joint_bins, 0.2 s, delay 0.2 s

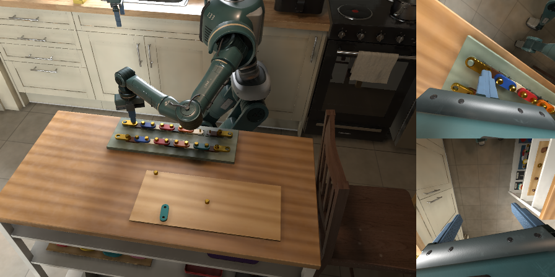R joints 112 33 -99 79 -73 97 -135, 523 -186 270, 0 0 -100, 0 100 0, 110. L joints 53 53 -55 103 -110 98 -40, 449 281 58, 1 0 -100, -99 -14 -1, 0. Torso joints 385. Base. Camera 192 1400 1043, -3 -71 -71, -100 5 0

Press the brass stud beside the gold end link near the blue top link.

129 130 128 132 128 128 129 255 134 130 131 134 133 136 132 81 128 128 128 128
